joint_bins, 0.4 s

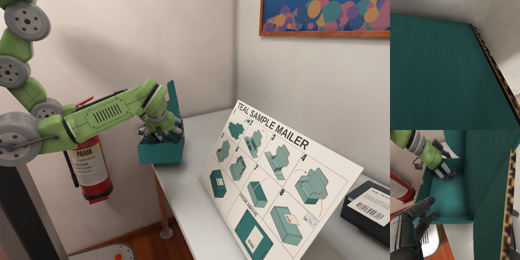R joints -13 -40 79 63 65 -99 60, 448 35 139, 18 63 -76, 96 -27 0, 79, tips 18 -46 147, 18 49 147, -18 50 146, -18 -46 146. L joints 13 -35 43 85 33 -68 -95, 493 237 14, 60 -8 -80, 13 99 0, 6, tips 19 10 127, 18 -12 125, -18 -14 126, -18 8 129. Torso joints 729. Base. Camera 375 -710 490, 22 88 -42, 96 -27 -7

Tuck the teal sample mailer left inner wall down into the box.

154 102 133 149 158 89 110 139 128 128 128 128 126 128 128 126 128 128 128 128 128 127 131 126 128 129 127 0 128 128 128 128 128 128 128 128 128 128 129 129 128 128 128 128
